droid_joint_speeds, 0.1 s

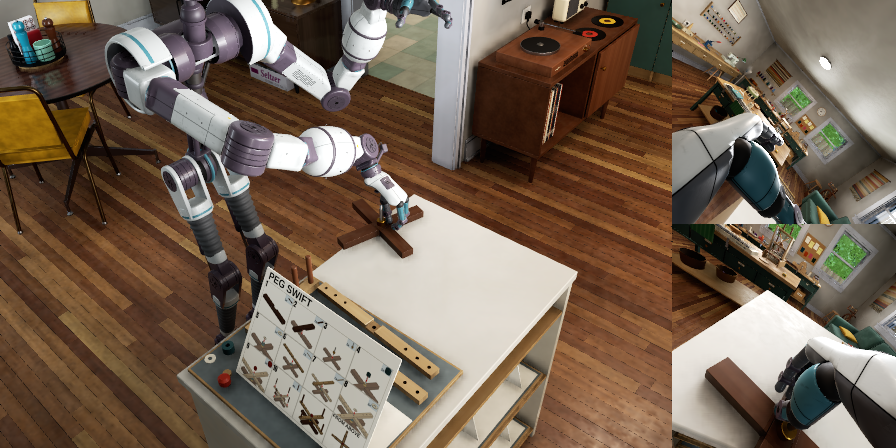R joints 95 4 -116 92 43 -74 111, 644 186 46, 2 -2 -100, 100 -9 2, 12, tips 21 41 154, 33 74 155, 9 73 155. L joints 17 38 47 131 68 -71 79, 519 488 561, 68 -72 -12, -73 -68 -2, 119, tips 21 14 152, 30 -130 154, 6 -130 154. Torso joints 552. Base. Camera 1613 -1043 1329, -54 55 -64, 74 67 -6

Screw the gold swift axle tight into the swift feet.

[0.05, 0.08, -0.02, 0.10, -0.07, 0.19, -0.20, 0.87, 0.000, 0.000, 0.000, 0.000, 0.010, 0.000, 0.000, 0.014, 0.000, 0.00, 0.00, -0.01, 0.01, -0.01, 0.00, 0.01, 0.00, 0.000, 0.000, 0.000, 0.000, 0.000, 0.000, 0.000, 0.000, 0.000, 0.000, 0.000, 0.000, 0.00]
